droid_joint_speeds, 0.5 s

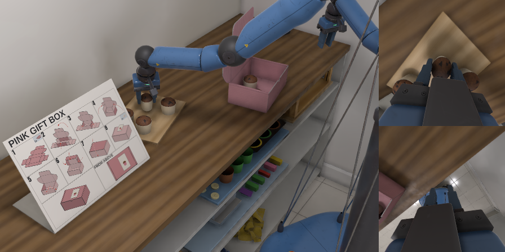R joints -1 6 108 0 -105 3, 496 -206 143, 16 0 -99, -4 -100 0, 30. L joints 43 37 45 14 -74 -61, 550 576 60, 27 -7 -96, -27 -96 0, 47. Torso joints 798. Base. Camera -952 1143 1105, 72 -36 -59, -44 -90 0

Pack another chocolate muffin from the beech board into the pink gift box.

[0.00, 0.00, 0.00, 0.00, 0.00, 0.00, 0.68, -0.02, -0.41, 1.15, -0.01, -0.73, 0.14, 0.51, 0.000, 0.000, 0.000, 0.000]
